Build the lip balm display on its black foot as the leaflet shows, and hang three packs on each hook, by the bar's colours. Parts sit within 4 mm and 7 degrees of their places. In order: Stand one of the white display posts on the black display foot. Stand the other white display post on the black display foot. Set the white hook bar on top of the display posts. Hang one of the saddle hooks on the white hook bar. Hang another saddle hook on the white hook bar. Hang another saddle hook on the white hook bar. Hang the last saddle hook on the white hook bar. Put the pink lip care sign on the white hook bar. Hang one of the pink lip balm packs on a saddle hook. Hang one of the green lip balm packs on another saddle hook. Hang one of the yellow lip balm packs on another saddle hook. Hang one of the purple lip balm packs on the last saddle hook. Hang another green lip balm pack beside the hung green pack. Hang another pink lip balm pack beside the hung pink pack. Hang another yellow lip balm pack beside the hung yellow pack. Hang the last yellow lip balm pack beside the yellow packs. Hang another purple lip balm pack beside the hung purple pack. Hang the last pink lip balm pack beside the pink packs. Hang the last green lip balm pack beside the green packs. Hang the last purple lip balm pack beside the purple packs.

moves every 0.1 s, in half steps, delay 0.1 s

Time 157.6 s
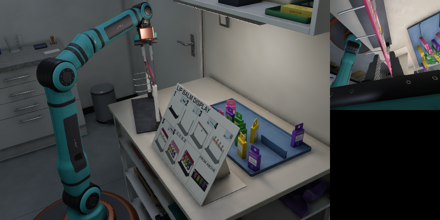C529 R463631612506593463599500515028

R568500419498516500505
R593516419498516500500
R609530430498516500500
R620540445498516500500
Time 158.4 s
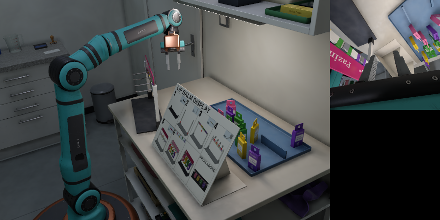C529 R496640593498592461600501497038

R629552471498512498506
R629554471498512498500
R628552470498512498500
R628554472498512498500
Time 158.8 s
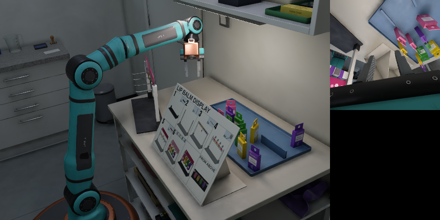C529 R518649588496591460599500490044

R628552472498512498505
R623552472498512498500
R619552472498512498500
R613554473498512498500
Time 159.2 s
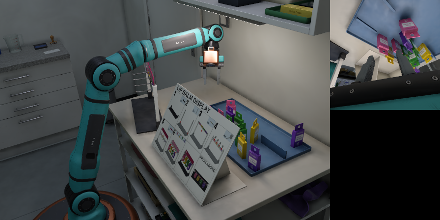C529 R539658584493591459598500483049

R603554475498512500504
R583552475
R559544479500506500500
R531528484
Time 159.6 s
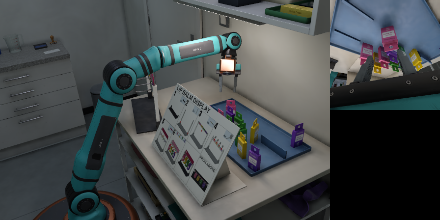C529 R556667579490591459597500477053

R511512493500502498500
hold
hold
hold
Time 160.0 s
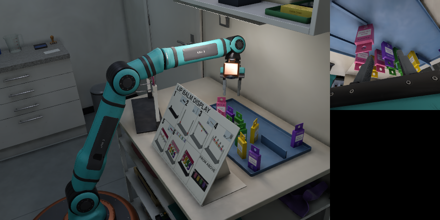C529 R559670578490591459597500475053

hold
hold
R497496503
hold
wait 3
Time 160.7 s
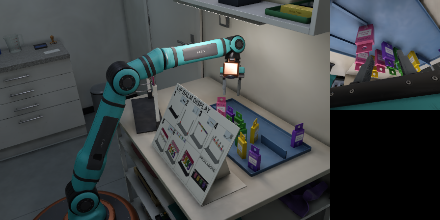C529 R559670578490591459597500475053

R487494514
R476490527500502500500
R458488546500504500500
R448490557500506500500
R453500548
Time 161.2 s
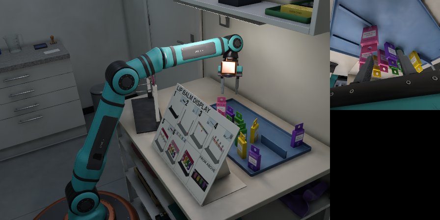C529 R556669582490591459597500475053

R465508530
R481510514
hold
hold
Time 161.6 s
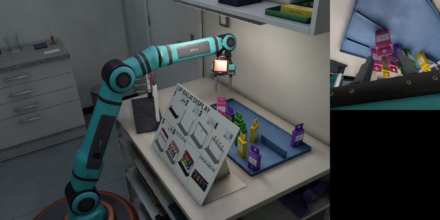C529 R550670588489591459596500473053

hold
R496514493500502500500
R494530487
R493550481
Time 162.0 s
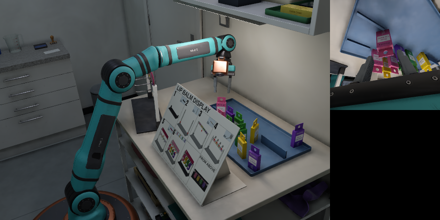C529 R549672588488591459596500472053

R494556479
R492554479
R493546483
R495530489
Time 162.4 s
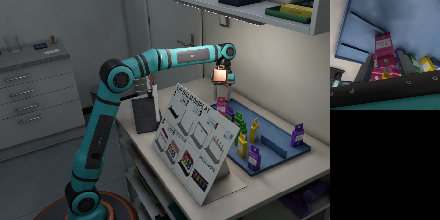C529 R549681585488591459596500472053

hold
hold
hold
hold
R498498499500500500490
